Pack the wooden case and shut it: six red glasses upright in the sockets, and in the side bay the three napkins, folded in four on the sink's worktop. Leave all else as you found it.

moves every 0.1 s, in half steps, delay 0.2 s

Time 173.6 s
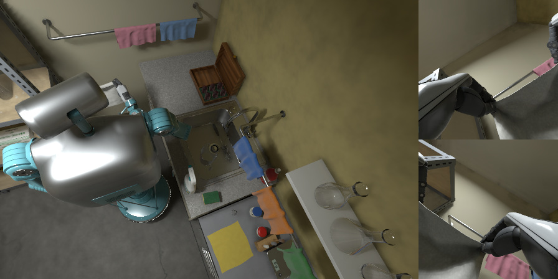C565 R406753439441520578492402519000t515541625i522548625m508549625e504759372 L360753419486520597508598481000t515458625i522450626m504453626e351764298

hold
Re495506487
Re485516465
R499500498e479520450
Re475520447
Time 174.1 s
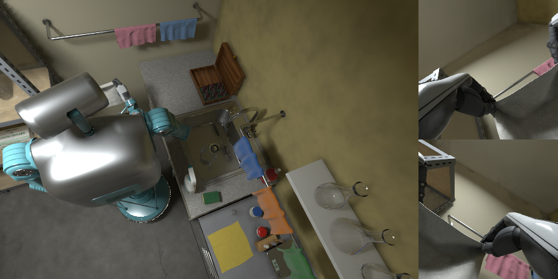C565 R406753439441520578492402519000t515541625i522548625m508549625e504759371 L360753419486520597508598481000t515458625i522450626m504453626e352764298

Re472518449
Re473514455
hold
hold
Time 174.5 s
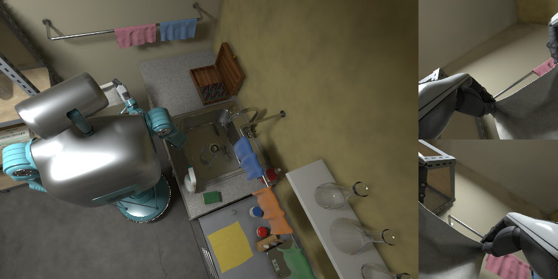C565 R406753438441520578492402519000t515541625i522548625m508549625e499763360 L360753419486520597508598481000t515458625i522450626m504453626e351764298

hold
B501500499
B503501492
B507502480
B511503467
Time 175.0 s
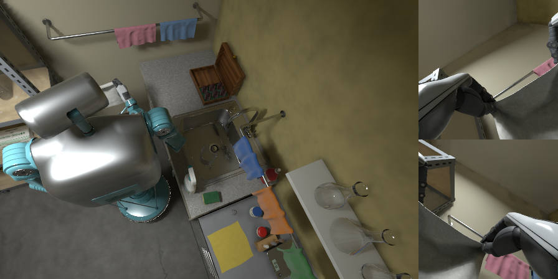C565 R407753439441520579492402519000t515541625i522548625m508549625e497764357 L360753420486520597508598481000t515458625i522450626m504453626e351764298

R499502503 B515504456
B519505446
B522505437
B524505431
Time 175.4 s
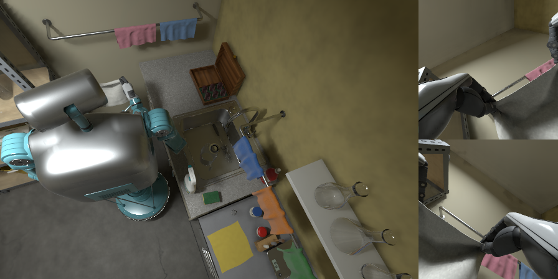C565 R417753445450520585494402520000t515541625i522548625m508549625e498764355 L368753431497520598505598480000t515459625i522450626m504453626e347764309

B525506427
B526506425
B526506425
B525506428
